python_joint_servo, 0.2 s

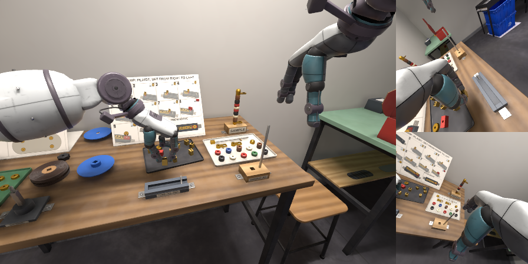R joints 136 58 -67 122 -102 97 -120, 658 -217 283, 0 0 -100, 100 0 0, 119, tips 21 -14 152, 30 130 154, 6 130 155. L joints 130 52 -90 104 111 -60 -32, 725 125 79, 1 1 -100, -19 98 0, 3, tips 21 -41 153, 24 -74 155, 9 -55 79. Torso joints 287. Camera 266 3 424, 88 2 -48, 3 -100 0
right.servo_j([2.370, 1.017, -1.166, 2.125, -1.780, 1.693, -2.096])
right.gripper.move(0.119)
right.move_thumb(0.021, -0.014, 0.152)
right.move_index(0.030, 0.130, 0.154)
right.move_middle(0.006, 0.130, 0.155)
left.servo_j([2.275, 0.904, -1.575, 1.807, 1.944, -1.046, -0.557])
left.gripper.move(0.003)
left.move_thumb(0.021, -0.041, 0.153)
left.move_index(0.024, -0.074, 0.155)
left.move_middle(0.009, -0.055, 0.079)
torso.move(0.287)

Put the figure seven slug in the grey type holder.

right.servo_j([2.371, 1.017, -1.165, 2.125, -1.779, 1.693, -2.096])
left.servo_j([2.231, 0.856, -1.520, 1.721, 2.140, -1.280, -1.008])
left.gripper.move(0.000)
left.move_thumb(0.022, -0.050, 0.151)
left.move_index(0.025, -0.064, 0.152)
